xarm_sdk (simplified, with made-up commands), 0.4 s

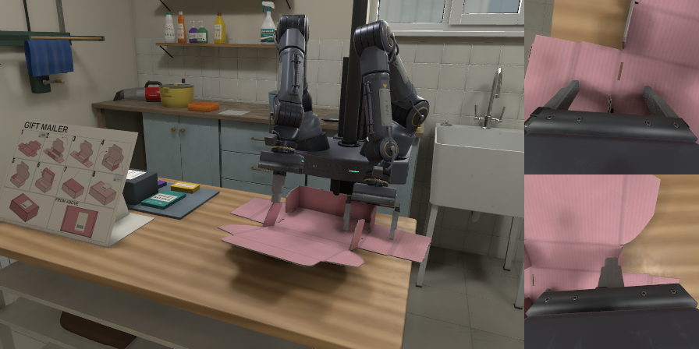R 582 -72 100, 37 1 -93, 1 -100 0, 0. L 505 164 18, 50 0 -87, 0 -100 0, 109. Base. Camera 1515 272 498, -88 -36 -32, -39 92 1
right.set_servo_cartesian([582.3, -72.3, 100.2, -179.8, -21.5, 0.6])
right.set_gripper_position(0)
left.set_servo_cartesian([505.0, 163.8, 18.1, 179.9, -30.1, 0.1])
left.set_gripper_position(845)
base.move(0.0, 0.0, 0.0)

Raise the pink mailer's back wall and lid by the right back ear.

right.set_servo_cartesian([553.1, -87.4, 93.5, -180.1, -19.9, -6.8])
left.set_servo_cartesian([503.9, 165.9, 7.1, 180.1, -30.9, 0.6])
left.set_gripper_position(849)
base.move(-0.1, 0.1, 0.0)
